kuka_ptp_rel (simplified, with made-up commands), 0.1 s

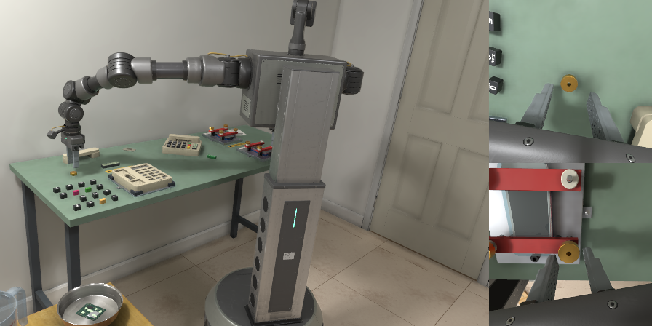R joints 90 14 -116 110 -65 -8 -40, 432 -111 69, 0 0 -100, 70 -72 0, 34. L joints 85 94 -126 56 -55 22 -3, 175 831 54, 0 0 -100, 88 47 0, 46. Torso joints 781. Base. Camera -1464 615 692, 90 -27 -35, -25 -96 10

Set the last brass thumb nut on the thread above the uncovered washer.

R: PTP_REL {A1 0.00, A2 -0.11, A3 0.04, A4 -0.22, A5 -0.02, A6 0.09, A7 -0.09}
